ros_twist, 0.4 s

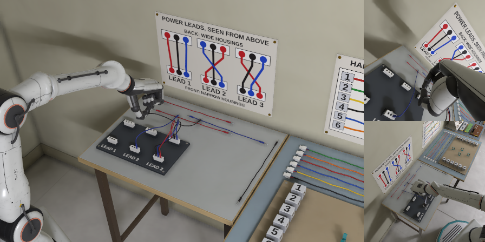R 643 177 927, 8 -16 -98, 94 35 2, 0, tips 25 55 155, 28 75 157, 10 64 89, -15 61 79, -31 59 72. Base. Camera -66 -1007 2030, 45 62 -64, 78 -62 -6

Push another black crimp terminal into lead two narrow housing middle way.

twist: {linear: {x: -0.041, y: -0.005, z: -0.034}, angular: {x: -0.66, y: -0.23, z: 0.01}}
gripper: {position: 0.000}
thumb: {thumb_x: 0.000, thumb_y: 0.000, thumb_z: 0.000}
index: {index_x: 0.000, index_y: 0.000, index_z: 0.000}
middle: {middle_x: 0.000, middle_y: 0.000, middle_z: 0.000}
ring: {ring_x: 0.000, ring_y: 0.000, ring_z: 0.000}
little: {little_x: 0.000, little_y: 0.000, little_z: 0.000}
cmd_vel: {linear: {x: 0.000, y: 0.000}, angular: {z: 0.000}}
